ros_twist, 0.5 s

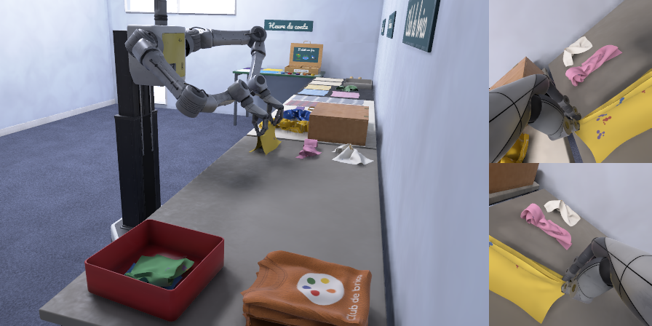R 587 -6 103, 2 0 -100, 100 -2 2, 0, tips 17 41 134, 23 55 135, 3 51 135, -12 50 131. L 591 231 103, 2 0 -100, -100 1 -2, 0, tips 17 -40 134, 26 -51 135, 6 -51 135, -12 -52 131. Base. Camera 1127 -1769 586, -31 89 -33, 94 34 3

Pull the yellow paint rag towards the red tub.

right_twist: {linear: {x: 0.022, y: 0.000, z: 0.111}, angular: {x: 0.00, y: 0.00, z: 0.02}}
right_gripper: {position: 0.000}
right_thumb: {thumb_x: 0.000, thumb_y: 0.000, thumb_z: 0.000}
right_index: {index_x: 0.000, index_y: 0.000, index_z: 0.000}
right_middle: {middle_x: 0.000, middle_y: 0.000, middle_z: 0.000}
right_ring: {ring_x: 0.000, ring_y: 0.000, ring_z: 0.000}
left_twist: {linear: {x: 0.015, y: -0.002, z: 0.111}, angular: {x: 0.00, y: 0.00, z: 0.04}}
left_gripper: {position: 0.000}
left_thumb: {thumb_x: 0.000, thumb_y: 0.000, thumb_z: 0.000}
left_index: {index_x: 0.000, index_y: 0.000, index_z: 0.000}
left_middle: {middle_x: 0.000, middle_y: 0.000, middle_z: 0.000}
left_ring: {ring_x: 0.000, ring_y: 0.000, ring_z: 0.000}
cmd_vel: {linear: {x: 0.000, y: 0.000}, angular: {z: 0.000}}
